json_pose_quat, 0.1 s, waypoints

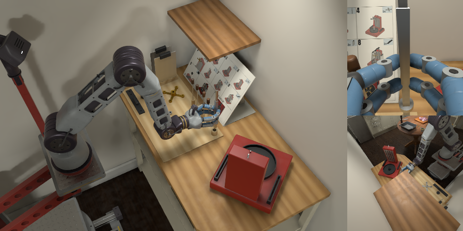R 927 -124 170, 98 0 -18, 0 -100 -1, 5, tips 18 -10 145, 18 10 146, -18 11 146, -18 -10 146. Base. Camera 336 -1010 1421, 26 59 -77, 89 -45 -5
{"arm": {"position": [0.927, -0.124, 0.170], "rotation": [0.002, -0.767, 0.003, -0.642], "gripper": 0.005, "thumb": [0.018, -0.010, 0.145], "index": [0.018, 0.010, 0.146], "middle": [-0.018, 0.011, 0.146], "ring": [-0.018, -0.010, 0.146]}, "base": [0.000, 0.000, 0.000]}

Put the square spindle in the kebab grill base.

{"arm": {"position": [0.948, -0.216, 0.192], "rotation": [-0.115, -0.756, 0.143, -0.629], "gripper": 0.000, "thumb": [0.018, 0.017, 0.127], "index": [0.018, -0.032, 0.115], "middle": [-0.018, -0.031, 0.115], "ring": [-0.018, 0.031, 0.115]}}
